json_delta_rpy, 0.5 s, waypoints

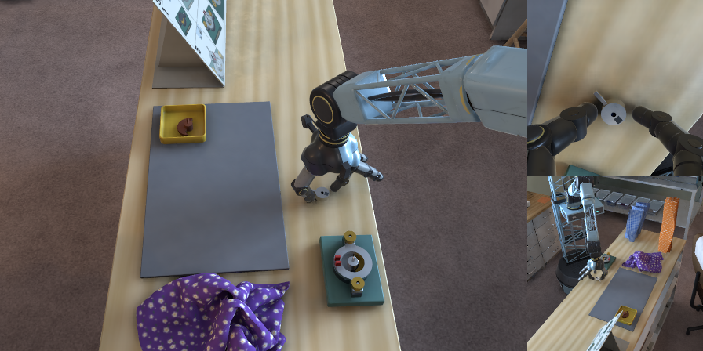R 837 -136 24, 0 0 -100, -49 -87 0, 42, tips 0 -34 176, 30 122 159, 0 31 178, -30 125 157. Camera 583 498 952, 33 -51 -80, -83 -56 2

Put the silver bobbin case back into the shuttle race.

{"arm": {"position": {"x": 0.2, "y": 0.1, "z": 0.8}, "grip": 0.20, "thumb": {"thumb_x": 0.0, "thumb_y": 5.0, "thumb_z": 0.0}, "index": {"index_x": 0.0, "index_y": 2.8, "index_z": -2.8}, "middle": {"middle_x": 0.0, "middle_y": -7.3, "middle_z": 0.0}, "ring": {"ring_x": 0.0, "ring_y": -0.2, "ring_z": -0.1}}}
